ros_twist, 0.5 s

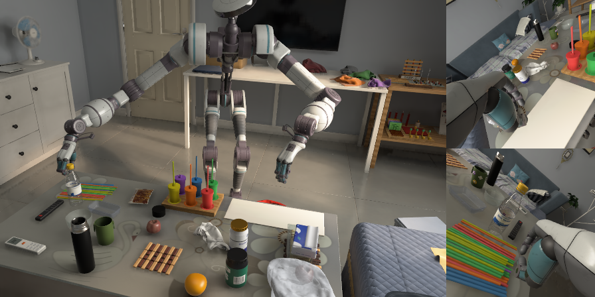R 532 -856 93, 8 -8 -99, 97 -24 9, 0, tips 24 44 133, 27 72 136, 9 54 93. L 799 209 220, 0 0 -100, -77 64 0, 21, tips 21 -37 153, 30 -79 155, 6 -79 155. Camera 2145 -167 967, -91 7 -41, 6 100 3

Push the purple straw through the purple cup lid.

right_twist: {linear: {x: -0.016, y: -0.090, z: -0.097}, angular: {x: 0.12, y: 0.02, z: -0.02}}
right_gripper: {position: 0.000}
right_thumb: {thumb_x: 0.000, thumb_y: 0.000, thumb_z: 0.000}
right_index: {index_x: 0.000, index_y: 0.000, index_z: 0.000}
right_middle: {middle_x: 0.000, middle_y: 0.000, middle_z: 0.000}
left_twist: {linear: {x: 0.000, y: 0.000, z: 0.000}, angular: {x: 0.00, y: 0.00, z: 0.00}}
left_gripper: {position: 0.022}
left_thumb: {thumb_x: 0.000, thumb_y: 0.000, thumb_z: 0.000}
left_index: {index_x: 0.000, index_y: 0.000, index_z: 0.000}
left_middle: {middle_x: 0.000, middle_y: 0.000, middle_z: 0.000}
